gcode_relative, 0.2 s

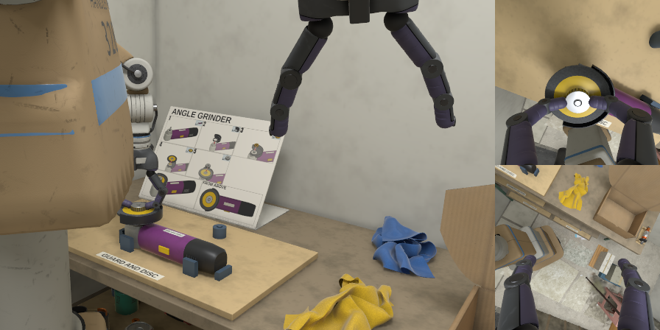R 306 -178 1235, 27 24 -93, 87 -48 13, 126, tips 0 -74 146, 0 74 147. L 206 563 887, 0 0 -100, 90 -44 0, 29, tips 0 24 130, 0 -22 131. Base. Camera 53 -583 1316, 33 91 -27, 94 -33 4

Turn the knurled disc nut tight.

T2 G91 G1 X0.2 Y-0.4 Z2.4 A0.0 B0.0 C0.0 S29.7
T2 M100 (thumb) 0.0 13.7 6.1
T2 M100 (index) 0.0 -19.9 10.6
